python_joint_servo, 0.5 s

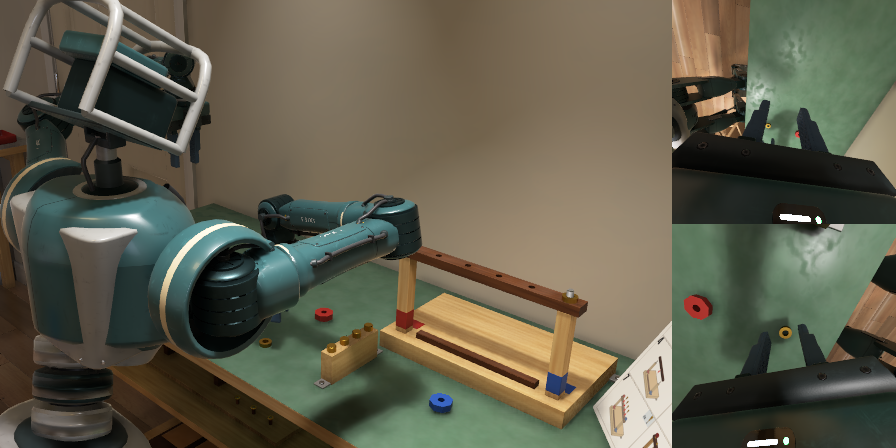R joints 93 10 -102 99 -88 79 -30, 388 28 87, 0 -1 -100, -89 -46 1, 39. L joints 122 63 -92 101 110 -113 -50, 400 331 335, -1 1 -100, 100 -2 -1, 39. Torso joints 363. Base. Camera -477 -886 764, 70 62 -36, 67 -74 2
right.servo_j([1.630, 0.175, -1.772, 1.721, -1.540, 1.383, -0.515])
right.gripper.move(0.039)
left.servo_j([2.126, 1.104, -1.608, 1.765, 1.919, -1.976, -0.868])
left.gripper.move(0.039)
torso.move(0.363)
base.move(0.000, 0.000, 0.000)

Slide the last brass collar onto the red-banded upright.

right.servo_j([1.569, 0.081, -1.805, 1.659, -1.592, 1.339, -0.440])
